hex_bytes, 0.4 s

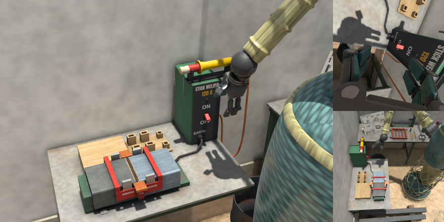R 211 776 1236, -15 91 39, -32 -42 85, 80. Base. Camera 1049, -1 55 84, 100 1 0

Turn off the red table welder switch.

done
